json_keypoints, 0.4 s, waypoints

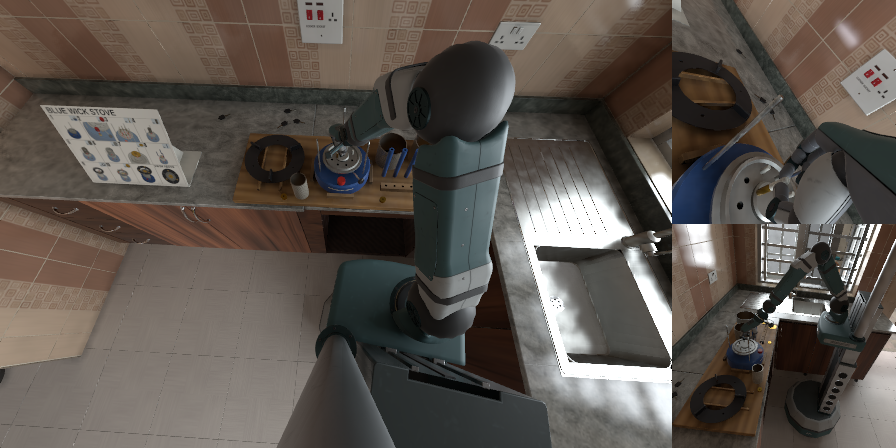R 545 290 193, 8 -2 -100, 82 56 5, 0, tips 17 35 106, 19 54 107, 7 43 69. Base. Head 12 67. Camera -3 185 831, 38 8 -92, 20 -98 0
{"arm": {"points": [535.1, 293.4, 312.8, 536.3, 284.8, 192.7, 552.8, 296.1, 193.7], "thumb": [17.2, 34.8, 106.4], "index": [18.8, 54.3, 107.5], "middle": [6.7, 43.4, 68.6]}, "base": [0.0, 0.0, 0.000], "head": [0.205, 1.172]}

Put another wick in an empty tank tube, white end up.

{"arm": {"points": [543.9, 315.1, 289.7, 546.1, 307.6, 169.6, 562.6, 319.1, 170.8], "thumb": [17.4, 36.6, 105.9], "index": [18.5, 53.1, 107.8], "middle": [6.7, 43.4, 68.5]}, "base": [0.2, 0.0, -0.001]}
